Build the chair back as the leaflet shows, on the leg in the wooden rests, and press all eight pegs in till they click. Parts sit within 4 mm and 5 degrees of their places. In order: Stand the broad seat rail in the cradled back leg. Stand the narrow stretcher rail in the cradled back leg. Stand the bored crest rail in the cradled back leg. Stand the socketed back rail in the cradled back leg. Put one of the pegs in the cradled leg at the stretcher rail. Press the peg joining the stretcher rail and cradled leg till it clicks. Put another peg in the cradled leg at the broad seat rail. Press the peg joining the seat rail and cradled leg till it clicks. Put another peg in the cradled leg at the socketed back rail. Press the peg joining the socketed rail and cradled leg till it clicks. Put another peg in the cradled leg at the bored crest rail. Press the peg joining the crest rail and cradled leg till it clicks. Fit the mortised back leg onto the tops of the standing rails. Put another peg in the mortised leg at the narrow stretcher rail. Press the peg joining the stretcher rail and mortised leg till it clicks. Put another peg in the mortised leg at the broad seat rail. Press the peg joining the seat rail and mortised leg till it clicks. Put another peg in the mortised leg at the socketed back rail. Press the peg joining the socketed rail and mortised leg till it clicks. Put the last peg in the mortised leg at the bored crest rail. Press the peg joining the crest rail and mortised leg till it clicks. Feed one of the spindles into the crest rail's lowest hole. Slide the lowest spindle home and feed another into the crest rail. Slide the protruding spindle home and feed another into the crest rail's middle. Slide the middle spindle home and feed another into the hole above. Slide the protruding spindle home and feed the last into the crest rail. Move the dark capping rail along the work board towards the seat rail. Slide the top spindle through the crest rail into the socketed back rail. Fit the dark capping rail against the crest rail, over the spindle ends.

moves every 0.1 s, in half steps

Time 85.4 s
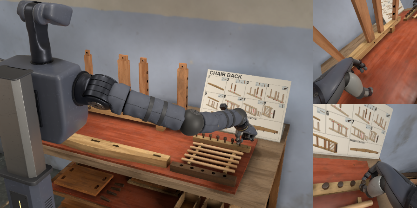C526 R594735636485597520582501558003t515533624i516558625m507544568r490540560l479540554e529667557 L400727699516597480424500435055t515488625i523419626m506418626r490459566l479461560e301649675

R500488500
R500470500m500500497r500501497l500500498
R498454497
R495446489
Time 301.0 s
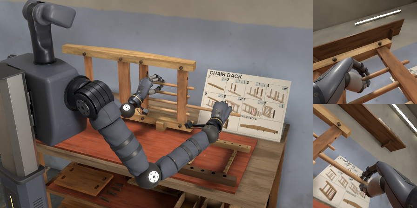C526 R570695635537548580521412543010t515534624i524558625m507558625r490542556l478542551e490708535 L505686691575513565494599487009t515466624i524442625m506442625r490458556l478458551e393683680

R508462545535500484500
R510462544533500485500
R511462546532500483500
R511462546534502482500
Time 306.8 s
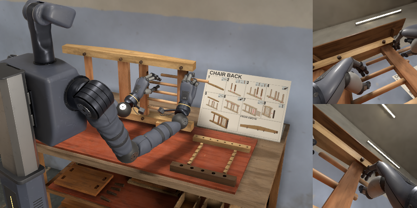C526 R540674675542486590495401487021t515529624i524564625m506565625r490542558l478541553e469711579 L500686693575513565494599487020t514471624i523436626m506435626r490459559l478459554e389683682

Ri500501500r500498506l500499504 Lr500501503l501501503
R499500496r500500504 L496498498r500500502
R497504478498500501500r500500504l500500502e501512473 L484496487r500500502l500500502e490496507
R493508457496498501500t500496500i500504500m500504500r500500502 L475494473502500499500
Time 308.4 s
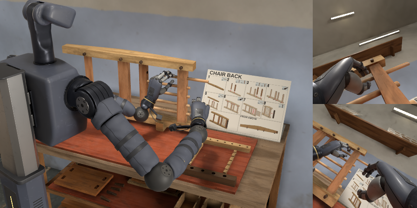C526 R541696631505555584511417554045t515517624i524577625m506577625r490540566l479540560e500691510 L517675681574479564509597521021t515471624i524436626m506435626r490460566l479461559e409681670

R509530441468484509500
R507530442466484510500
R506530441466488510500
R505532439465492509500e529406471
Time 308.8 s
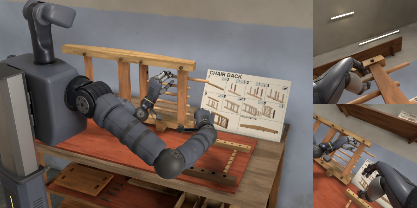C526 R542703617492574567511434574045t515517624i524577625m506577625r490540566l479540560e507672501 L517675681574480564509597520021t515471624i524436626m506435626r490460566l479461559e409681670

R506532441462496508500
R506530441462500508500
R503530443464504504500
R501530444465510502500
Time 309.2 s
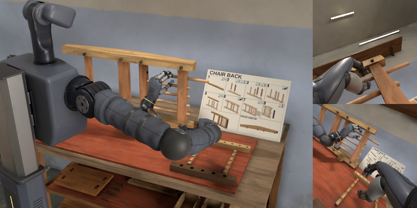C526 R543711604489589545515457589045t515517624i524577625m506577625r490540566l479540560e512652496 L517675681574480564509597520021t515471624i524436626m506435626r490460566l479461559e409681670

R502528448465514502500 L500498500
R501526454466516499500
R502524456469520497500
R501522458471520496500
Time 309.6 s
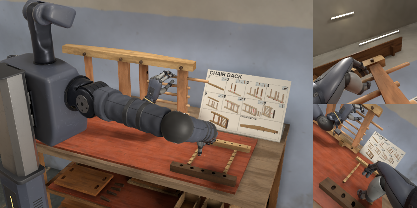C526 R544717592495597522528480594045t515517624i524577625m506577625r490540566l479540560e513637496 L517675681574480564509597520021t515471624i524436626m506435626r490460566l479461559e409681670

R500518467476516497500
R501514473481514496500e512442526
R500514478482512498500e515438538
R499518484484510498500e510472522 Le502496503
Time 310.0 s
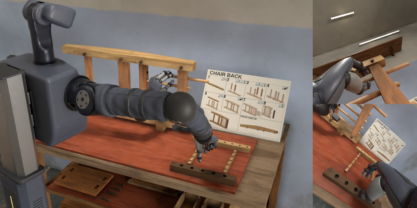C526 R544721586499600508536493593045t515517624i524577625m506577625r490540566l479540560e515625501 L517675681574480564509597520021t515471624i524436626m506435626r490460566l479461559e409681670

R501532490487508499500e497544485
R508542490489510498500e485604455
R508550490490510499500e470630455
R506544501e473614474
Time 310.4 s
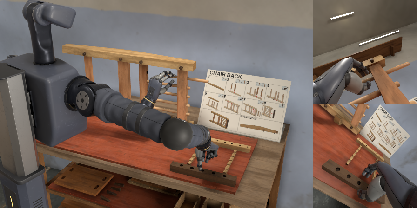C526 R545730584499600500542500591045t515517624i524577625m506577625r490540566l479540560e512643495 L517675681574480564509597521021t515471624i524436626m506435626r490460566l479461559e410680670

R501534509e482578491
R499518506
R499504503
hold
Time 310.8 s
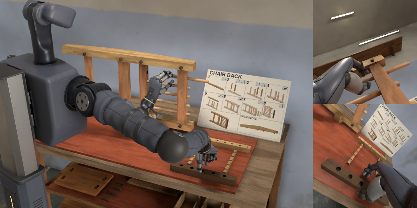C526 R545734585500600500542500591045t515517624i524577625m506577625r490540566l479540560e510653494 L517675681574480564509597520021t515471624i524436626m506435626r490460566l479461559e410680670

hold
hold
R502510499499500498500
R502520499
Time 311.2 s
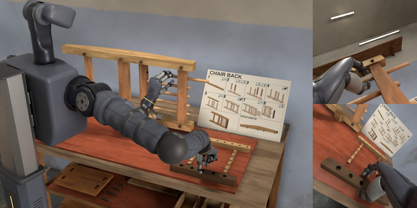C526 R545735585500600499542500591045t515517624i524577625m506577625r490540566l479540560e510654494 L517675681574480564509597520021t515471624i524436626m506435626r490460566l479461559e410680670

R502524499
R500522500
R500520500
R498518501
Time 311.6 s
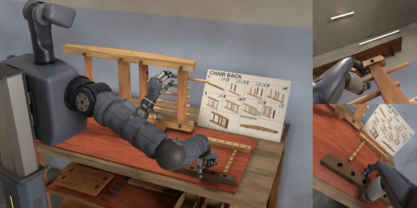C526 R546740585500600499542500591045t515517624i524577625m506577625r490540566l479540560e508660495 L517675681574480564509597520021t515471624i524436626m506435626r490460566l479461559e410680670

R498510501
hold
hold
Rt500508500i500492500m500491500
Rt500512500i500489500m500488500
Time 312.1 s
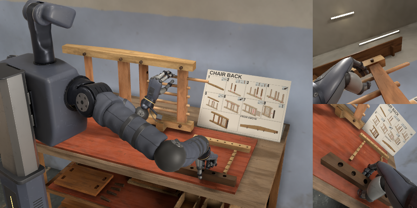C526 R545741585500600500542500591038t515520624i524573625m506573626r490540566l479540560e508661495 L517675681574480564509597520021t515471624i524436626m506435626r490460566l479461559e410680670

Rt500512500i500489500m500488500
Rt500510500i500493500m500494500
Rt501507498i499497499m500496498
R499502498t502523492i498490496m499488494r500500497l500500498
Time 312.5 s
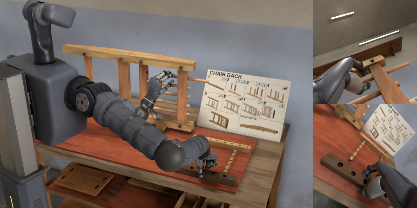C526 R545741585500600500542500591028t515525625i524568626m506568626r490540566l479540560e508661495 L517675681574480564509597520021t515471624i524436626m506435626r490460566l479461559e410680670

Rt504537483i497482493m499481490
Rt505540481i498480493m499479490r500500497l501500497
Rt505540481i498479493m499478490r500500497
Rt505540482r500500497l501500498
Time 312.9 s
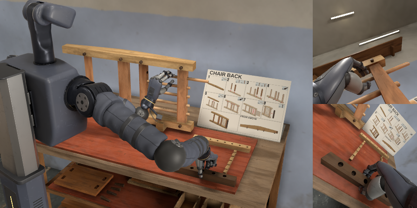C526 R545741585500600500542500591026t515527624i524567625m506567625r490540562l479540556e508661495 L517675681574480564509597520021t515471624i524436626m506435626r490460566l479461559e410680670

Rr500500497l500500498
Rr500500497l500500498
hold
Rr500501497l500501498 L501500502
L507498503
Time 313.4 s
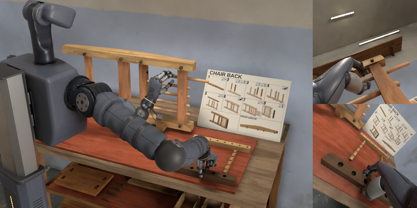C526 R545741585500600500542500591026t515527624i524567625m506567625r490540558l479540553e508661495 L517675681574480564509597520021t515471624i524436626m506435626r490460566l479461559e410680670

L509496503
Rr499501498l500501498 L509496506
L510498508
L511498509
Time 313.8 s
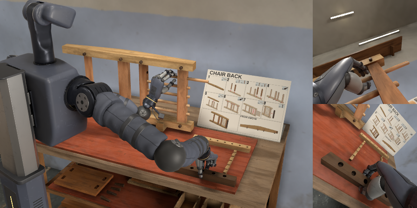C526 R545741585500600499542500591026t515527624i524567625m506567625r490541556l478541551e508661495 L519674683574480564509597520021t515471624i524436626m506435626r490460566l479461559e412680669

Rr500502499 L507498507
L502498503
hold
Lt500497500i500503500m500503500
Lt500495500i500505500m500506500
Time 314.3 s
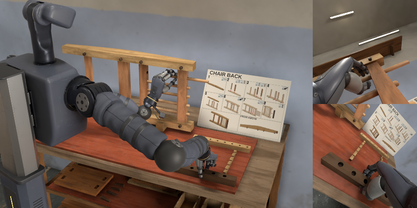C526 R545741585500600500542500591026t515527624i524567625m506567625r490543556l478542551e508661495 L520674683574480564509597520018t515470624i524437626m506436626r490460566l479461559e413679668

Li500506500
Lt500495500i500506500m500506500
Lt500499500i500503500m500502500
Lt500496499i499502499m500502499
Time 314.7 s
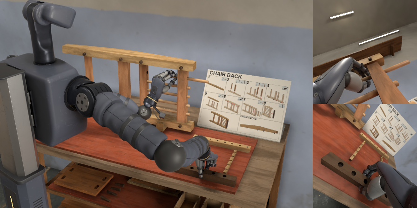C526 R545741585500600500542500591026t515527624i524567625m506567625r490543556l478542551e508661495 L520674683574480564509597520011t515468625i524442626m506441626r490460566l479461559e413679668

Lt501491497i499503498m500503498r500500497l500500498
Lt501488496i499504498m500505497
Lr500500497l501500497
Lt501489497i499506499m500506498r500500497
Ll501499498
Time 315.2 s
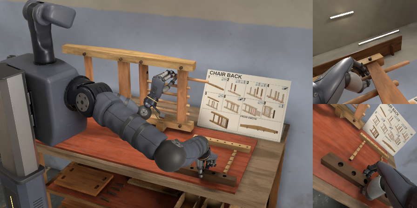C526 R545741585500600500542500591026t515527624i524567625m506567625r490543556l478542551e508661495 L520674683574480564509597520009t515466624i523442626m507442625r490460562l479461556e413679668

Li499506498r500500497l500500498
Lr500500497l500500498
R500498500
R500484500 L495500503i499505498r500499497l500499498
R497468502 L487500506
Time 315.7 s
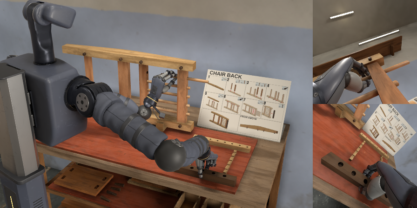C526 R545740584500600499542500591026t515527624i524567625m505567625r490543556l478542551e508660495 L520674683574480564509597520009t515466624i523442625m507442626r490460559l479460554e412679669

R483462511 L479498512
R466466520 L474498515r500499498l500499498
R443480533500498500500 L473500513
R424492545 L474500512
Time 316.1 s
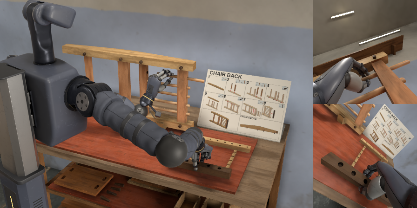C526 R538734589500600499542500591026t515527624i524567625m505567625r490543556l478542551e509658494 L515674686574480564509597520009t515466624i523442625m507442626r490458556l478459551e407680673

R414496552 L474500512t501488496r499498499
R411498554 L474500512
R409498555 L474500512
R409498555t504540481m500479491 L474500512
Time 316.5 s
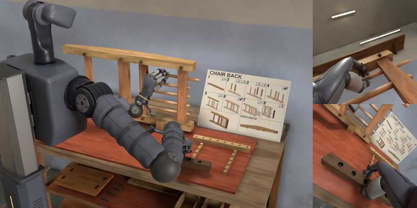C526 R519734601500600500542500591026t515527624i524567625m505567625r490543556l478542551e504676499 L509674689574480564509597520009t515466624i523442625m507442626r490457556l478458551e402680677

R411498554 L476500511
R411498554 L478500510
R411498554 L486500507
R411498554
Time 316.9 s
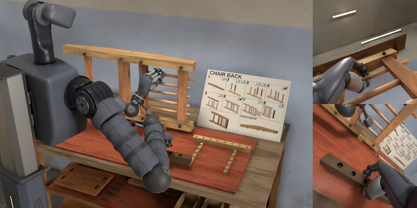C526 R500733613500600500542500591026t514527624i524567625m507568625r490543556l478542551e497694511 L505674691574480564509597520009t515466624i523442625m507442626r489457556l478458551e398680680

R411500554
R410500553
R410498553
R411498554 L498498501
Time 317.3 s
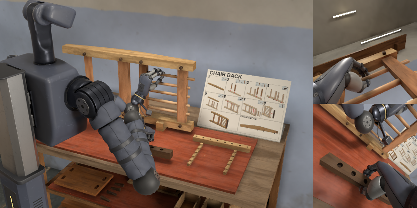C526 R480733625500600500542500591026t514527624i524567625m507568625r490543556l478542551e488708527 L505674691574480564509597520009t515466624i523442625m507442626r489457556l478458551e398680680

R416500551
R423500546
R441504534
R462512523
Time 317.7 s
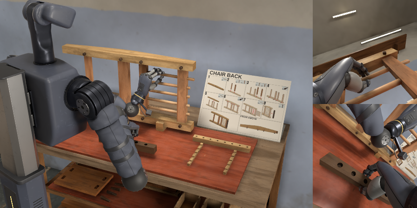C526 R464734635500600500542500591026t514527624i524567625m507568625r490543556l478542551e477715541 L505674691574480564509597520009t515466624i523442625m507442626r489457556l478458551e398680680

R479520512
R489524505
R497524502
R500522500t504535485i497482494m498481492
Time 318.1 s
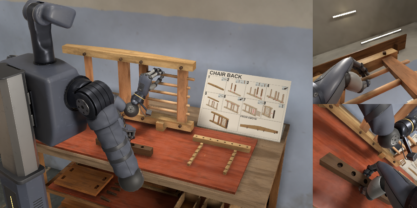C526 R461739637500600499542500591026t514527624i524567625m507568625r490543556l478542551e474716542 L505674691574480564509597520009t515466624i523442625m507442626r489457556l478458551e398680680

R500514500t502515496i499492498m499492497
Rt500499500i500501500m501500500
R499500498t500498500i501502500m501502500 Li500504499m499506497
Rt500498500i500503500m501503500
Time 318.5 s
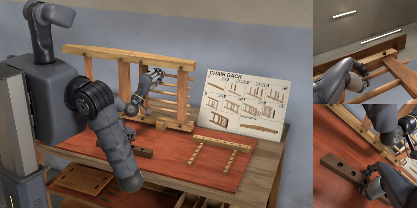C526 R461741637500600500542500591030t515524624i524569625m507569626r490543556l478542551e474716541 L505674691574480564509597520009t515466624i524442625m507442626r489457556l478458551e398680680

Rt500497500i500504500m500504500
Rt500490500i500509500m500509500r500498504l500500502
Rt500492500i500507500m499507500r500499504l500499503
Ri500504500r500498507l501497504
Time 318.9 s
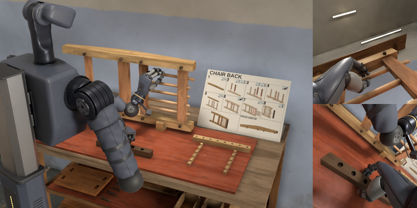C526 R461741636500600500542500591045t515517624i524577625m507577626r490542559l478541553e474716540 L505674691574480564509597520009t515466624i524442625m506442626r489457556l478458551e398680680

Rt500499500l501498505 L500500500
Rr500500504l500500503
Rr500500502l500500503
Rr500500502
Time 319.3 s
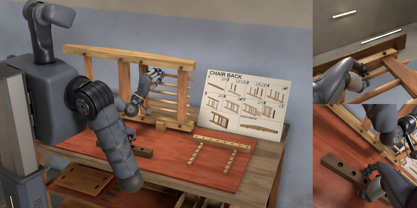C526 R461741636500600500542500591047t515516624i524577625m506578626r490541564l478539558e474716540 L505674691574480564509597520009t515466624i524442625m506442626r489457556l478458551e398680680

Rl500500502
Rr500500502
R500498500r500499501
R500482500l501500501 L496500501
R503462501 L489502502
R521450496e523492513 L484502506e491494508
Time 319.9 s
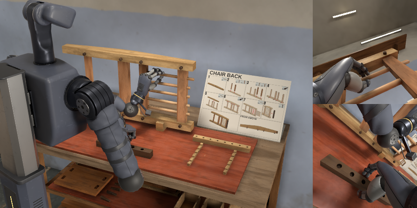C526 R461737636500600500542500591047t515516624i524577625m506578626r490540566l479539560e475716542 L504674691574480564509597520009t515466624i524442625m506442625r489457556l478458551e397680680

R546446489e539484505 L486500507
R570458480e549478487 L487500506
R589472475e554472469 L487500506
R595478473 L489500505
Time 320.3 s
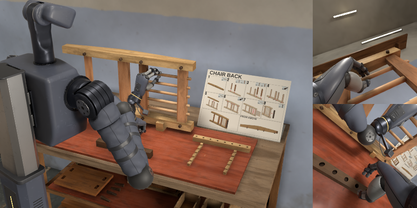C526 R475728632500600500542500591047t515516624i524577625m506578626r490540566l479539560e485711539 L501675693574480564509597520009t515465624i524441626m506442625r489457556l478458551e394679682

R596478475
R596478475
R596478475
R595474477501500504500
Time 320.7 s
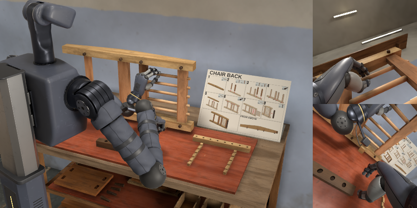C526 R496723627500600500542500591047t515516624i524577625m506578626r490540566l479539560e496703530 L500675693574480564509597520009t516465624i524441626m506442625r489457556l478458551e394679683

R596470482504500509500t500499500i500501500
R592462490509502518500
R584456497512502526500
R571454506514500529500
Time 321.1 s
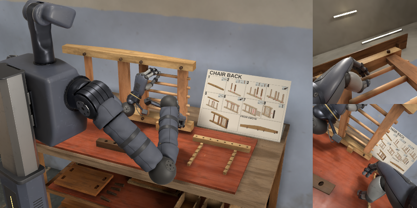C526 R516715624487599505542501591048t515515624i524578625m506578626r490540566l479539560e503695525 L500674693574480564509597520009t516465624i524441626m506442625r489457556l478458551e394679683

R557454510515500531500 Lt500490497i499505498
R547456512514500532500
R543458515514500532500
R542460516515500533500
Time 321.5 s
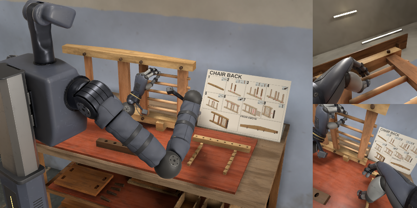C526 R526705627464592516542500591048t515515624i524578625m506578626r490540566l479539560e508692529 L500674693574480564509597520009t515466624i524442625m506442625r489457556l478458551e394679683

R542458516515500533500
R542458516515502531500
R542460516515502531500
R540464514514500529500
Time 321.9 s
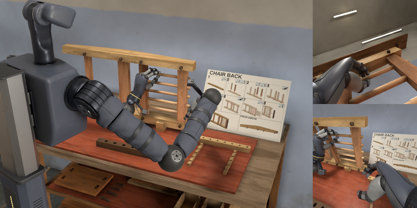C526 R535695631443578527542500591048t515515624i524578625m506578626r490540566l479539560e511690536 L500674693574480564509597520009t515466624i524442625m506442625r489457556l478458551e394679683

R535466513512500526500
R527474511509500521500
R519482507507500514500
R509492503503500508500
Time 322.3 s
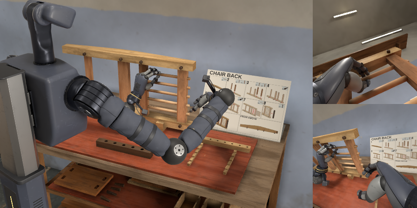C526 R541689633431565532542500591048t515515624i524578625m506578626r490540566l479539560e513688543 L500674693574480564509597520009t515466624i524442625m506442625r489457556l478458551e394679683

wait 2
Lt500494498i499503499m500504498
Lt500499500i500501500m500501500
Lt500501500i500499500m500499500
R500498500 Lt500502500i500497500m500497500
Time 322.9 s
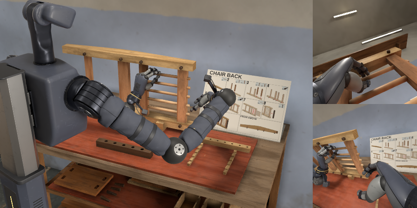C526 R541689634430564532542500591048t515515624i524578625m506578626r490540566l479539560e513688544 L500674693574480564509597520011t515467624i524441625m506440626r489457556l478458551e394679683

Lt500503500i500496500m500496500
Lt500504500i500496500m500496500
Lt500503500i500497500m500496500r500501502l500501501
Lr501504503l501503503
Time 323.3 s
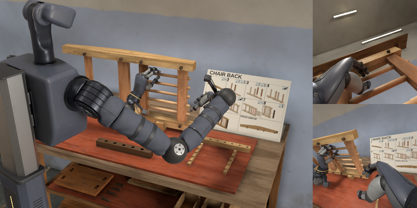C526 R541688634430564532542500591048t515515624i524578625m506578626r490540566l479539560e513687544 L500675693574480564509597520020t515471624i524436625m506436626r490457556l478459551e394679683

Lr500501505l501502505
Lr500501504
L494500494r500500507
L479504483r500501505l500499503
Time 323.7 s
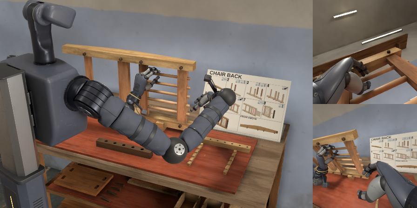C526 R541688634430564532542500591048t515515624i524578625m506578626r490540566l479539560e513687544 L499675692574480564509597520020t515471624i524436625m506435626r490460563l479461556e393679683

L466512470497500502500t500507500i500493500m500494500
L463520462487498509500t500512500i500487500m500488500r500500502l500500502
L465522461478494514500
L469524461473492518500t500507500l500500501e473518499
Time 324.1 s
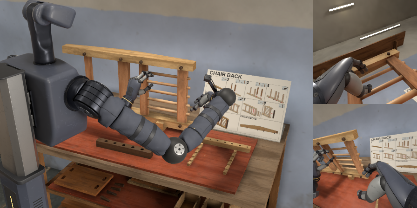C526 R541688634430564532542500591048t515515624i524578625m506578626r490540566l479539560e513687544 L491680684573494568501600509042t515481624i524424625m506424626r490460566l478460558e386682684

L473526463472492519500l501500501e478516496
L474528464472494519500e480520492
L474526464472492519500e483522489
L474526464470492520500e488524486
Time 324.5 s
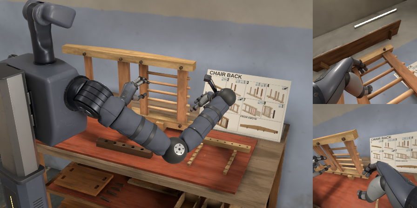C526 R541688634430564532542500591048t515515624i524578625m506578626r490540566l479539560e513687544 L485687676568520570486598486045t515483624i524423625m506423626r490460566l479460559e382687682

L474526464470492520500e492522484
R500500500 L474528464472492519500e496522483
L474526464472492519500
L475526466470492520500
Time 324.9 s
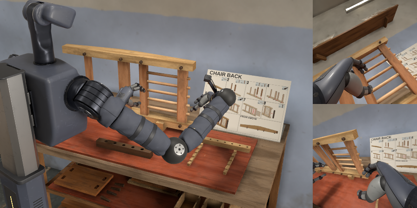C526 R541689634430564532542500591048t515515624i524578625m506578626r490540566l479539560e513688544 L479694668559545567473589464045t515483624i524423625m506423626r490460566l479460559e380692679

L475526466470492520500
L475528466472492519500
L475528466472492519500e507518478
L475528466472492519500
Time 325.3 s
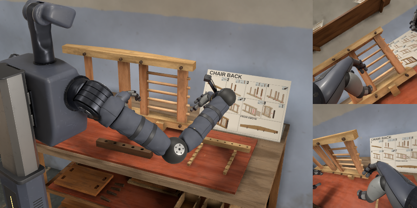C526 R541688634430564532542500591048t515515624i524578625m506578626r490540566l479539560e513687544 L473701661547567557464574444045t515483624i524423625m506423626r490460566l479460559e381697673

L476526468470492520500
L476528468470492520500e500534460
L476528468472492519500e497540452
L475528469473492520500
